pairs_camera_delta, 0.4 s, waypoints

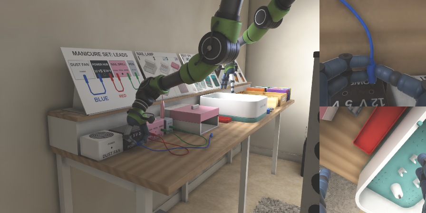R 407 -110 1496, -3 98 22, -10 -22 97, 126, tips 0 -75 146, 12 74 147, -12 74 147. L -94 155 1001, -4 99 11, -67 6 -74, 6, tips 0 10 128, 12 -12 131, -12 -12 130. Base. Camera 355, 0 -98 -17

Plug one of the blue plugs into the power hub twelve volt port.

R: position x=+0 y=+0 z=+0 thumb thumb_x=+0 thumb_y=+0 thumb_z=+0 index index_x=+0 index_y=+0 index_z=+0 middle middle_x=+0 middle_y=+0 middle_z=+0 | L: position x=-4 y=-2 z=+4 rotation rx=+0.5 ry=+0.5 rz=+0.1 grip=-6 thumb thumb_x=+0 thumb_y=-7 thumb_z=-4 index index_x=+0 index_y=+7 index_z=-3 middle middle_x=+0 middle_y=+6 middle_z=-3 | base forward=+0 left=+0 turn_left=+0.0
